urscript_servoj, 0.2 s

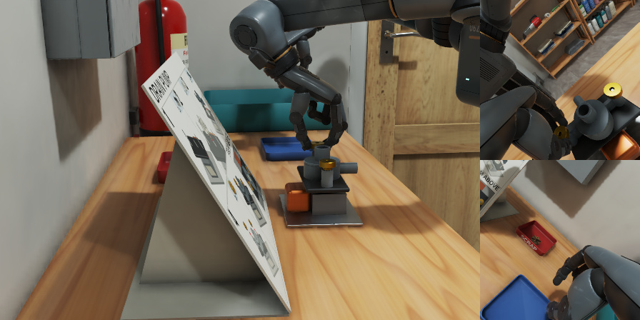R joints 71 89 -54 120 -102 72 -128, 509 -189 171, -1 0 -100, 100 0 -1, 14, tips 17 26 124, 25 67 125, 6 44 75, -13 40 66. L joints 96 44 -88 74 128 -113 -143, 554 148 108, -1 -3 -100, 97 -23 0, 17, tips 17 -30 123, 25 -64 125, 6 -64 124, -13 -42 57. Torso joints 515. Camera 858 1059 341, -18 -95 -27, -98 19 -2
servoj([1.2449, 1.5577, -0.9399, 2.0906, -1.7845, 1.2585, -2.2334]) # right
rq_move(219) # right
set_thumb([0.017, 0.026, 0.124]) # right
set_index([0.025, 0.067, 0.125]) # right
set_middle([0.006, 0.044, 0.075]) # right
set_ring([-0.013, 0.040, 0.066]) # right
servoj([1.6753, 0.7606, -1.5302, 1.2860, 2.2370, -1.9712, -2.4953]) # left
rq_move(209) # left
set_thumb([0.017, -0.030, 0.123]) # left
set_index([0.025, -0.064, 0.125]) # left
set_middle([0.006, -0.064, 0.124]) # left
set_ring([-0.013, -0.042, 0.057]) # left
set_torso([0.515])

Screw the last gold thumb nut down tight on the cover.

servoj([1.2444, 1.5567, -0.9406, 2.0924, -1.7871, 1.2580, -2.2305]) # right
set_thumb([0.017, 0.025, 0.124]) # right
set_index([0.025, 0.068, 0.125]) # right
set_middle([0.006, 0.044, 0.074]) # right
servoj([1.7487, 0.7451, -1.6294, 1.4304, 2.0707, -1.9806, -2.8712]) # left
rq_move(243) # left
set_thumb([0.017, -0.031, 0.123]) # left
set_torso([0.516])
